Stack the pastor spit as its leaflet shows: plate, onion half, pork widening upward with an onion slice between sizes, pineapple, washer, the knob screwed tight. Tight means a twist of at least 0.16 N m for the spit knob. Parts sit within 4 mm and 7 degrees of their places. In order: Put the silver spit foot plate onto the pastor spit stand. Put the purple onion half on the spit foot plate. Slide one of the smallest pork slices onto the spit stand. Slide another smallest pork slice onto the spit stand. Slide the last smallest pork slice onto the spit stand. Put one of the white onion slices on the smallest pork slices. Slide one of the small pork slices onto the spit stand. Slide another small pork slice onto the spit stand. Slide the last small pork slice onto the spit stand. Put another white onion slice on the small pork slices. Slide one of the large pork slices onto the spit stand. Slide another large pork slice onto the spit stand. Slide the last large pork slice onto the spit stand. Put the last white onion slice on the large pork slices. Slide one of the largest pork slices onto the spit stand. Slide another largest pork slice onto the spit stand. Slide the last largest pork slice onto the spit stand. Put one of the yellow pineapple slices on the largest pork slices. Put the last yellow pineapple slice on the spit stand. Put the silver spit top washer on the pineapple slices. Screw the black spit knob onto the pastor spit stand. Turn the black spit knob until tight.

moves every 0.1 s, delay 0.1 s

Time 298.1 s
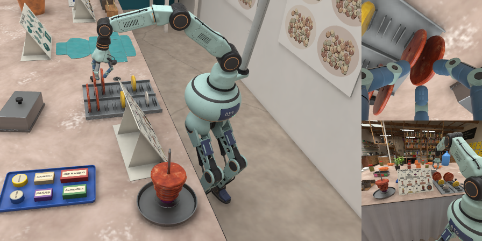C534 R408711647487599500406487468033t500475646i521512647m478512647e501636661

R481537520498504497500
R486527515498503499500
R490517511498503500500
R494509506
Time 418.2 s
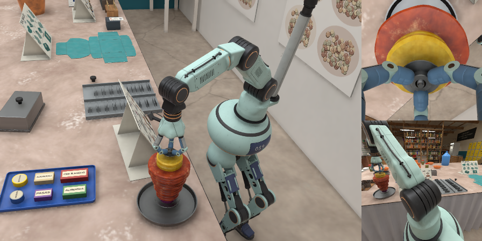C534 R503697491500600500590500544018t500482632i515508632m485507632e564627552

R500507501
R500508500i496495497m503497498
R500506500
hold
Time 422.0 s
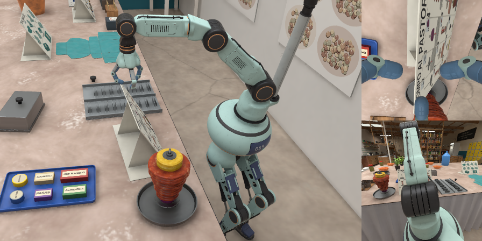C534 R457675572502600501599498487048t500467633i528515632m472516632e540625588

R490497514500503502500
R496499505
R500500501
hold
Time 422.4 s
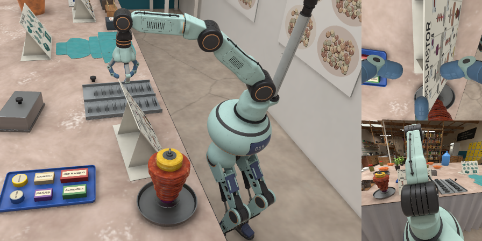C534 R452674579500600500598500481048t500467633i528515632m472516632e537627592

hold
B498501500
B494502500
B488504500
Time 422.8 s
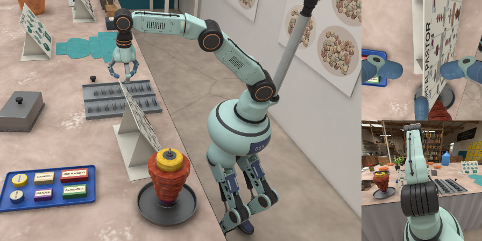C534 R452674579500600501598501482048t500467633i528515632m472516632e537627592

B481506500
B475508500
B469509500
B464511500
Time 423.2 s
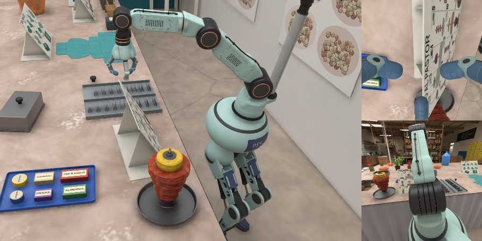C534 R450674587499600501598501482048t500467633i528515632m472516632e534627600

B459513500
B454515500
B449516501
B445517501
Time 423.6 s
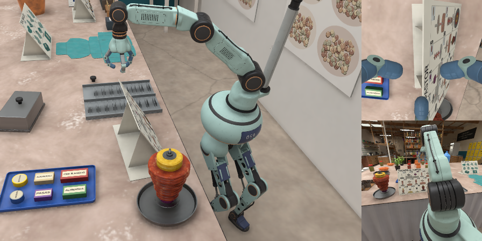C534 R444674604499600501598501482048t500467633i528515632m472516632e528627617

B442519500
B439520500
B436520500
B435521500
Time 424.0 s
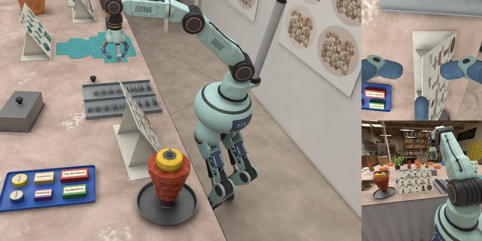C534 R435674630499600501598501482048t500467633i528515632m472516632e520627643

B433521500
B432522500
B432522500
B432521501
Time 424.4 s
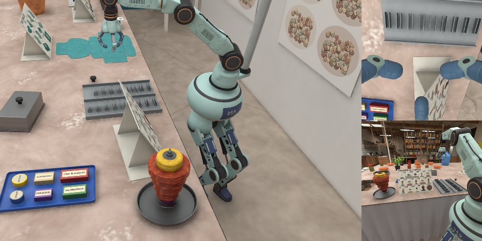C534 R424674663500600500598501482048t500467633i528515632m472516632e507627680

B433521501
B436520500
B437520500
B440519500
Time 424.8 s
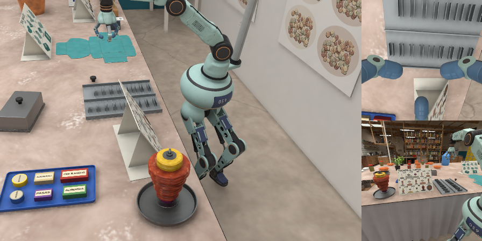C534 R414674692500600500598501482048t500467633i528515632m472516632e497627708

B442519500
B447517500
B451516500
B455514500
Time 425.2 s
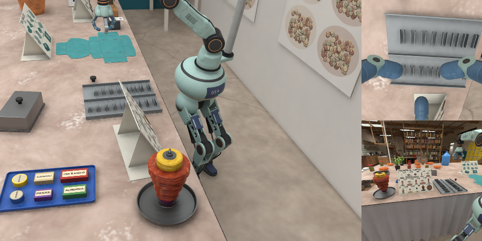C534 R406674714500600500598500482048t500467633i528515632m472516632e491627727

B460512501
B466511501
B472509500
B478507500
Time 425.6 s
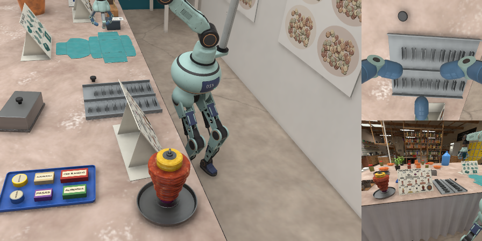C534 R400674732500600500598500482048t500467633i528515632m472516632e485627744

B483505500
B489504500
hold
hold
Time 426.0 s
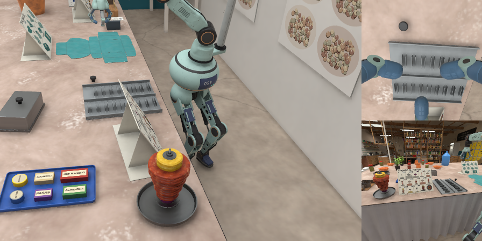C534 R398674740500600500598500482048t500467633i528515632m472516632e482627752

hold
hold
hold
hold
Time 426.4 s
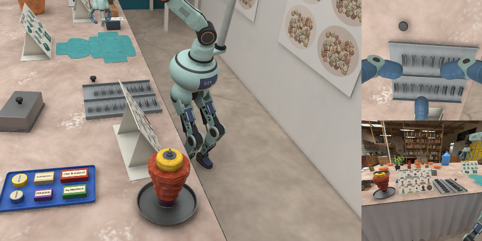C534 R398674739500600500598501482048t500467633i528515632m472516632e483627752

hold
R497512499500500499500
R494526499
R490538498500500498500
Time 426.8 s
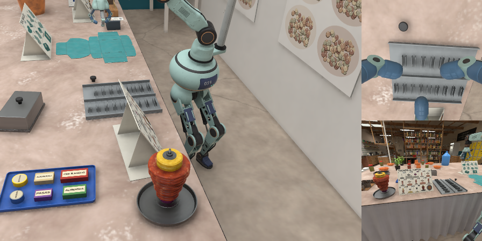C534 R397677739500600500598500482048t500467633i528515632m472516632e481629752

R489544497500500498500
R488550497500501498500
R488552497
R487552497
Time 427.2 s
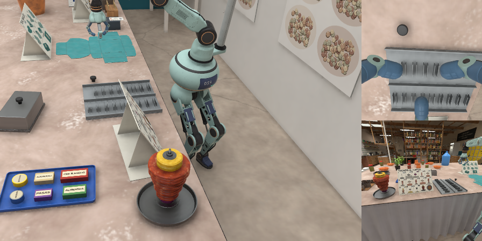C534 R392698738504600500598496481048t500467633i528516632m472516632e475637751

R487552497500500500500
R487553497
R487553497500500501500
R487551497500500502500
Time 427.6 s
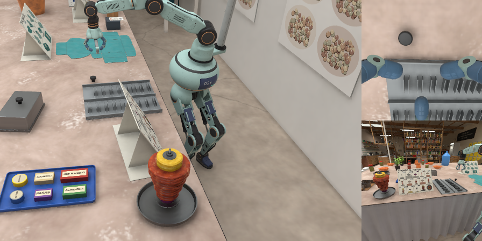C534 R386721737504600501598496481048t500467633i528516632m472516632e468649749

R488552497
R489545497499500503500
R491537497
R494528498500500502500
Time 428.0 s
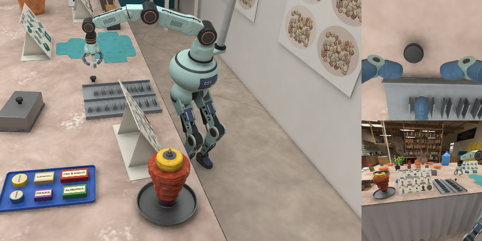C534 R381740736502600500598498481048t500467633i528516632m472516632e464659749

R495520499500500502500
R497510500
hold
hold
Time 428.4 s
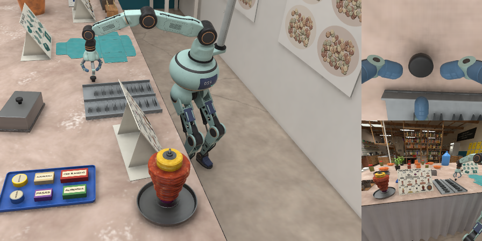C534 R379749735500600500598500481048t500467633i528516632m472516632e462665748

hold
R500511499
R500522498
R500525498
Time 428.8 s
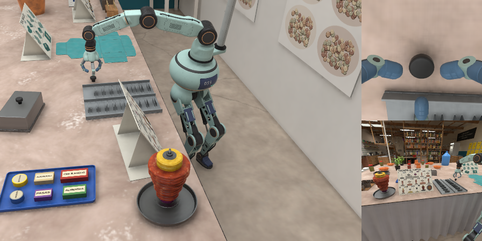C534 R379751735500600500598500481048t500467633i528516632m472516632e462665748

R500522499
R501512500
hold
hold
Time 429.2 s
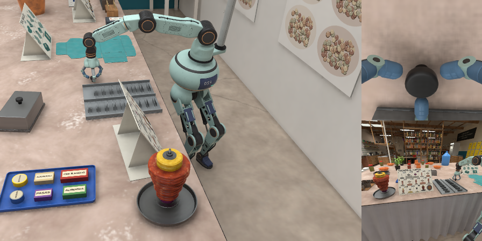C534 R379760735500600500598500481048t500467633i528516632m472516632e461670748

hold
Rt500505499i496498500m505498500
hold
Rt500504500i496498500
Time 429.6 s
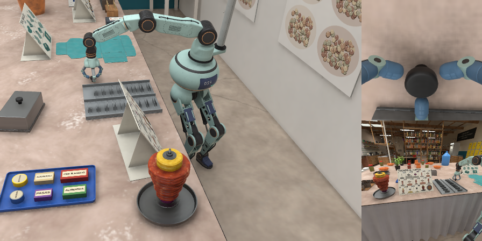C534 R379760735500600500598500481042t500471632i525514632m475515632e461670748

Rt500506500i496498500m504497500
Ri496498500m504497500
Rt500504500i496498500
Rt500498500i499500500m500499500
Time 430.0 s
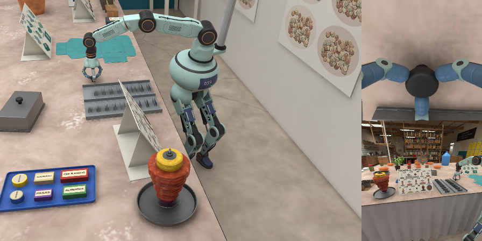C534 R379760735500600500598500481034t500476633i522513633m478513633e461670748

Rt500501499i497498498m503498498
Rt500504497i493496496m507496496
Rt500506497i491495495m509495495
R500499500
R500491500i493496496m508496496
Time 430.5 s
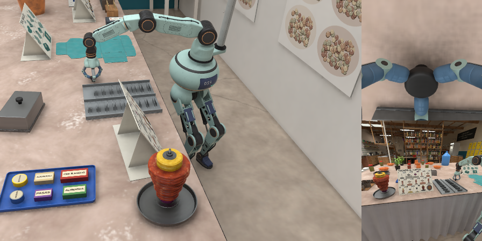C534 R379760735500600500598500481031t500476632i520511632m479511632e461670748

R501482499
R505470496500499499500
R511462493500499498500
R521458487501498497500
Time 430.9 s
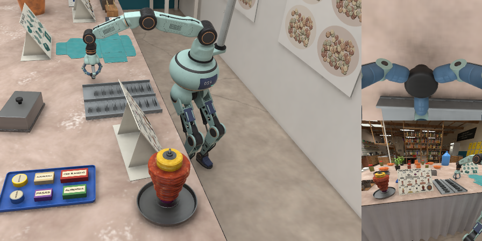C534 R381750733501600500598499482031t500476632i520511632m480511632e464661747

R530456481501497496500
R534455478501496496500
R534456479501496497500
R535455479501495497500
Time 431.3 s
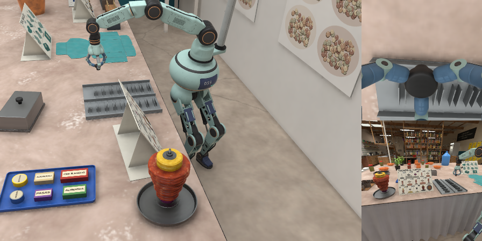C534 R394731725505600501599495487031t500476632i520511632m480511632e474642742

R534456479500495497500
R534455478500495498500
R534455479500495499500
R535455479500495500500
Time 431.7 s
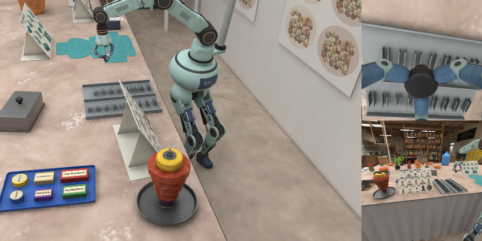C534 R407713717507600502600494493031t500476632i520511632m480511632e484631739

R535455479500494501500
R535455479499494501500
R534456479499494502500
R530461481499494502500
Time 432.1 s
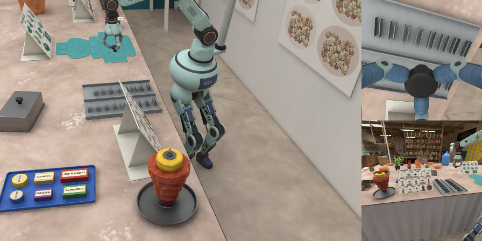C534 R422694707504600502600496502031t500476632i520511632m480511632e500618737

R525466484498495502500
R519475488499496501500
R513483492499497501500
R506491496
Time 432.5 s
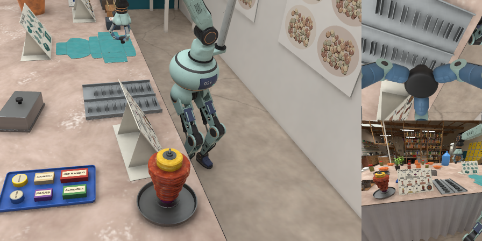C534 R433679700500600500600500510031t500476632i520511632m480511632e511611737

R502497499
R500500500500500499500
hold
hold
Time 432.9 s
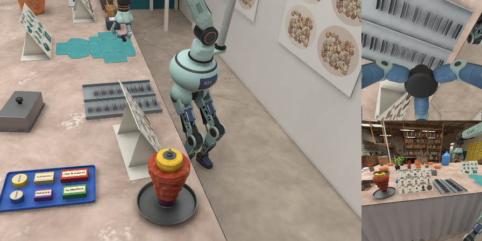C534 R435676699500600500599500511031t500476632i520511632m480511632e513610737

hold
B503499500
B507497500
B513496500
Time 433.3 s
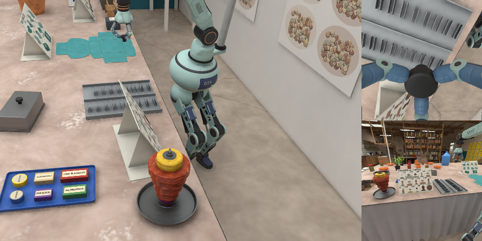C534 R435676698500600499599500511031t500476632i520511632m480511632e513610736

B518494500
B523492500
B527491500
Ri493495496m507495496 B532490500
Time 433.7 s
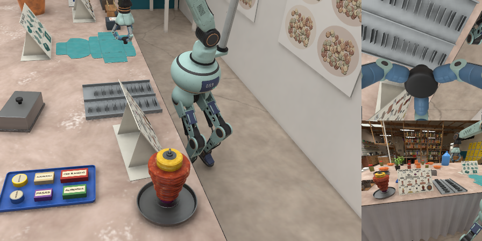C534 R438676688500600499599500511031t500476632i520511632m480511632e516610726

B536488500
B541486500
B545484500
B548484500
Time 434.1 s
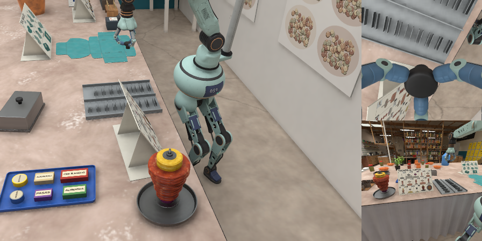C534 R444676670500600500599500511031t500476632i520511632m479511632e522610708

B552483500
B556481500
B559480500
B561480500
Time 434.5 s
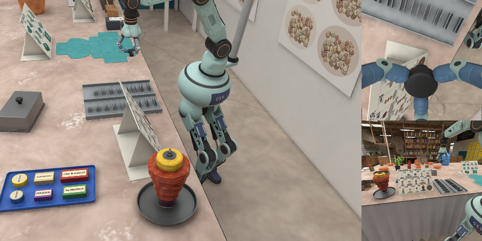C534 R452676645500600500599500511031t500476632i520511632m479511632e530610684

B564479500
B565478500
B566477500
B567477500
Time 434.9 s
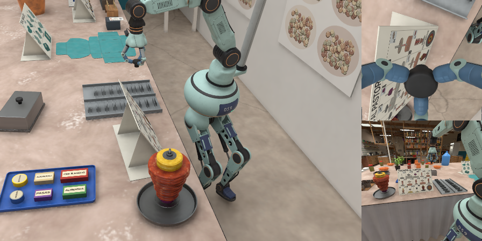C534 R462676616500600500599500511031t500476632i520511632m479511632e539610655

B569477500
R501500499 B569477500
B570477500
B569477500
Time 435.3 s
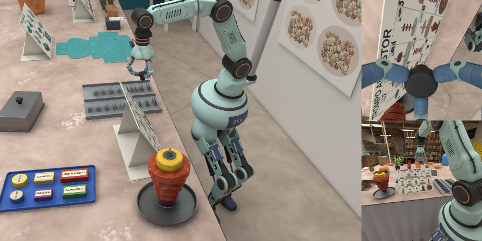C534 R470676590500600500599500511031t500476632i520511632m479511632e547610632

B567477500
B567477500
B567478500
B564479501
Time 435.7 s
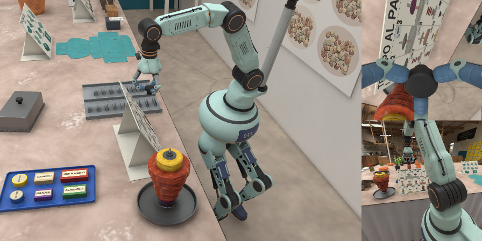C534 R480677559500600500599500511031t500476632i520511632m479511632e557610601

B562479501
B558480500
B556481500
B553482500
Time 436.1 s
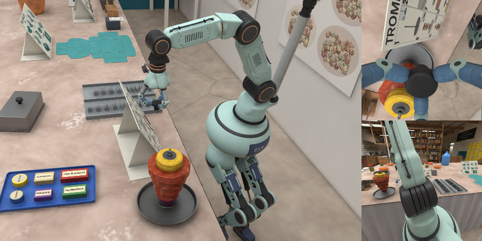C534 R489677532500600500599500511031t500476632i520511632m479511632e566610574

B550483500
B545485500
B542486500
B537488500
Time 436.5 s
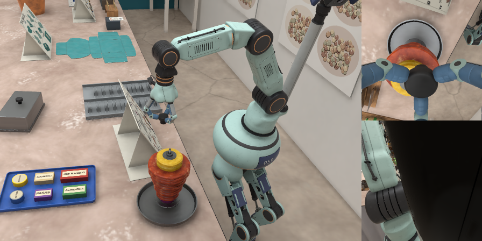C534 R496677510500600500599500511031t500476632i520511632m479511632e573610551

B533489500
B528490500
B524492500
B519494500
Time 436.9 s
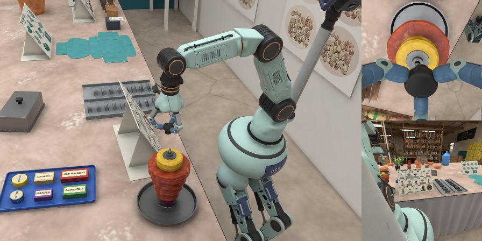C534 R500677496500600500599500511031t500476632i520511632m479511632e578610536

B514496500
B509497500
hold
hold
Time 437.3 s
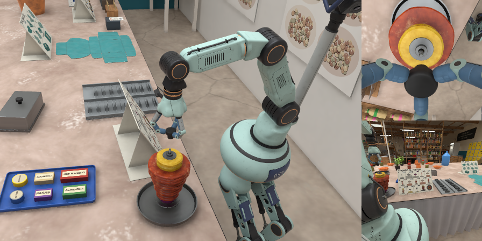C534 R502677491500600500599500511031t500476632i520511632m479511632e580610530

hold
hold
hold
R500513499
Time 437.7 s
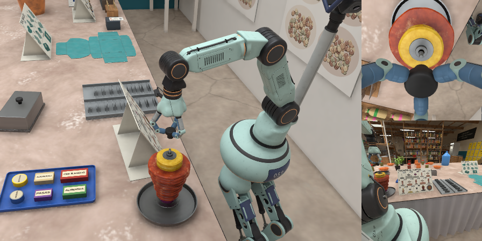C534 R502677491500600500599500511031t500476632i520511632m479511632e580610530

R500525499
R501526499
R501521499
R501512500
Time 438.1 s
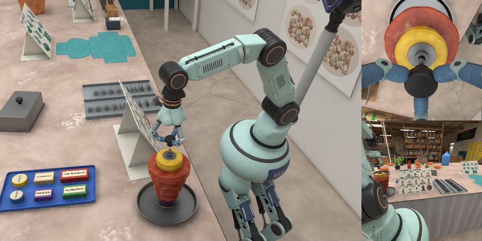C534 R502686491501600500599500511031t500476632i520511632m479511632e579611529

R500504500
hold
Rt500506497i494495496
R500500500
R500502500
R500504500
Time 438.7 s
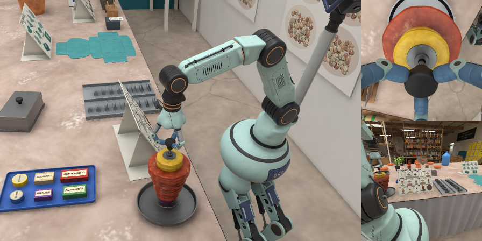C534 R502688491500600500599500511031t500476632i521510632m480511632e579611528

R500506500
R500506500
R500506500t500504498i497497498m504497498
R500506500
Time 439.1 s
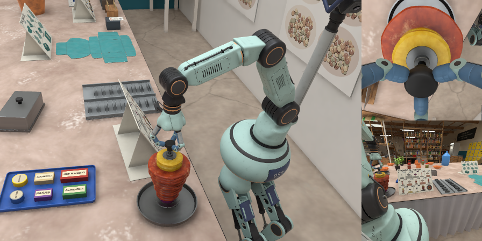C534 R502690491500600500599500511031t500476632i521510632m480511632e579612528

R500504500
R500500500i495497498m504496498
Rt500505498m505495497
hold
Ri494496497
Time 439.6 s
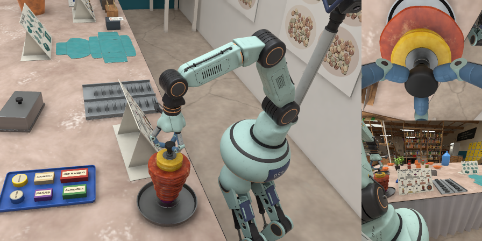C534 R502691491500600500599500511031t500476632i521511632m479511632e579612528

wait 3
R500500500500503500500t500506497i492495496m507494496
R500500500500507500500m508493495
R500500500501515500500t500507496i492495495
R500500500501524500500
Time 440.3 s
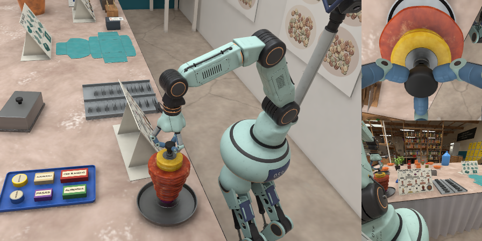C534 R502691491500600500600500503031t500476632i521510632m480511632e579612528

R500500500500537500500
R500500500500549501500i491495495
R501500500500555501500t500508496i491494495m509493494
R501500500500555500500i490494494m510493493
